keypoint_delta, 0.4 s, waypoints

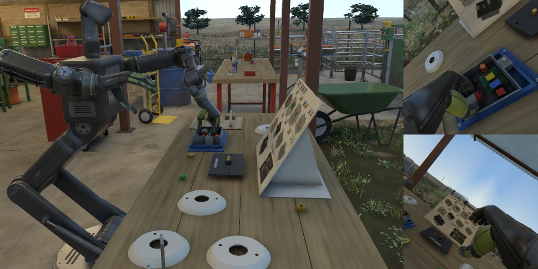R -182 216 1088, 69 71 11, 71 -70 10, 70, tips 15 5 125, 21 89 126, 4 89 125, -12 90 122, -27 91 108. L 6 432 1469, -26 96 -1, -96 -26 12, 20, tips 15 -26 124, 23 -61 125, 6 -61 124, -10 -43 56, -22 -42 51. Base. Camera 460, -1 29 96, 100 3 0

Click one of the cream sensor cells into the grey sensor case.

R500500500503496501496502500t500500500i500500500m500500500r500500500l500500500 L500501500495499501503502500t500502500i500499500m500498500r500500500l501500500 B500499500
